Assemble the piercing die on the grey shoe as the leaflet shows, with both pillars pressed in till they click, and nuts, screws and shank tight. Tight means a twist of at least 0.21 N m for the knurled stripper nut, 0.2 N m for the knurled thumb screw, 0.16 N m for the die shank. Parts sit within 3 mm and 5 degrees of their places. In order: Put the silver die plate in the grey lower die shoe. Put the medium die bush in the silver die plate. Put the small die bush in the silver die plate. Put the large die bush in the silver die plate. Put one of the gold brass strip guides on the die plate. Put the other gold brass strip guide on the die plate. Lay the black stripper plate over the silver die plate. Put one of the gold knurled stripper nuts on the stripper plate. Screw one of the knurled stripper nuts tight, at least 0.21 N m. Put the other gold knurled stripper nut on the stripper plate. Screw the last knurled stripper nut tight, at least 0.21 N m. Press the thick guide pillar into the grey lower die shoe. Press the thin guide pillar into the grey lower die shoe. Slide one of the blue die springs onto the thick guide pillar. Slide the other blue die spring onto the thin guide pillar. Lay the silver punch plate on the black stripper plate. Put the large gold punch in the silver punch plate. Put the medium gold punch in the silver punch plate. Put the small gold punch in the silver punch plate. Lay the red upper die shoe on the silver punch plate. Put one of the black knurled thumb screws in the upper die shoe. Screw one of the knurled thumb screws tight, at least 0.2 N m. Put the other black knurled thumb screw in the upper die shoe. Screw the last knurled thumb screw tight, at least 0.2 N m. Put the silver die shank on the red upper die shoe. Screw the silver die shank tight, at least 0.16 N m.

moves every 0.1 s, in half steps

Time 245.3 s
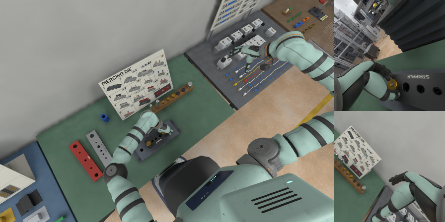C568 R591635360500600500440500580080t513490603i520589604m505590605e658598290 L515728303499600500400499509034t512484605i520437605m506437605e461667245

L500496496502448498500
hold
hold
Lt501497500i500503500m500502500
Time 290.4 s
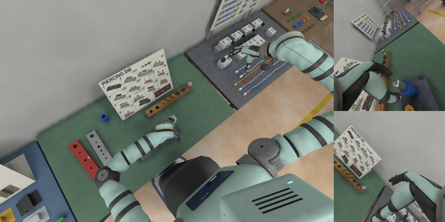C568 R591635360500600500440500580080t513490603i520589604m505590605e658598290 L522709311500600501462501408048t513491604i520430605m506430605e455660243

L424446509500478500500
L406468513500474500500
L400482515500470500500
L398488515500470500500
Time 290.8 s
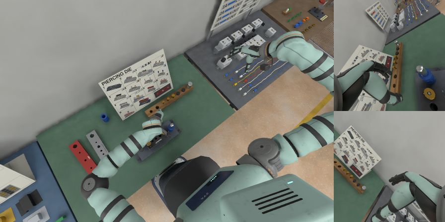C568 R591635360500600500440500580080t513490603i520589604m505590605e658598290 L503702314500600501480501402051t513493604i520429605m506429605e448654237

L398494515500470502500
L398498515500470502500
L398502515500470500500
L400504515500470500500
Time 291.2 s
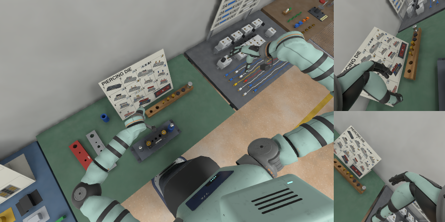C568 R591635360500600500440500580080t513490603i520589604m505590605e658598290 L480702318500600500503500400051t513493604i520429605m506429605e443652231

L400508515502470502500
L400510515502470502500
L398514515500470502500
L400516515500470502500
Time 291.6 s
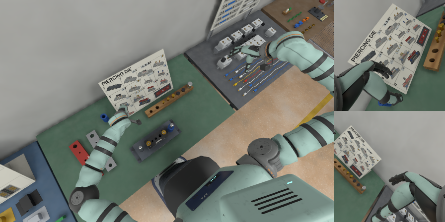C568 R591635360500600500440500580080t513490603i520589604m505590605e658598290 L458704322500600500526500403051t513493604i520429605m506429605e442653229

L402522515502470500500
L404526515502470500500
L406534515502472502500
L408540513500474504500
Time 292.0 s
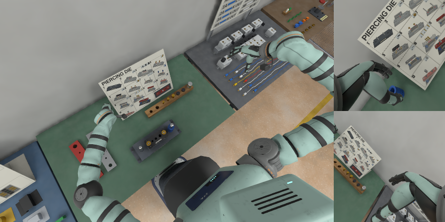C568 R591635360500600500440500580080t513490603i520589604m505590605e658598290 L436711326501600500546500411052t513493604i520429605m506429605e444656231

L422550511500478502500
L438556509502480502500
L460550506
L484538502502494502500
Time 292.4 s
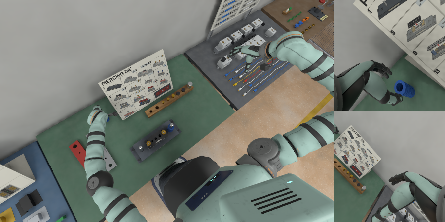C568 R591635360500600500440500580080t513490603i520589604m505590605e658598290 L422723328501600500558500419052t513493604i520429605m506429605e452661239

L496520498
hold
L502498498
hold
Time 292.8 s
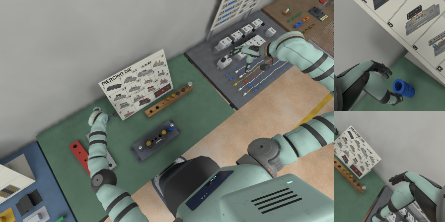C568 R591635360500600500440500580080t513490603i520589604m505590605e658598290 L422725329500600500559500419052t513493604i520429605m506429605e454662240

hold
L502506498
L502516496t500496500i500503500m500503500
L500524496i500502500m500501500
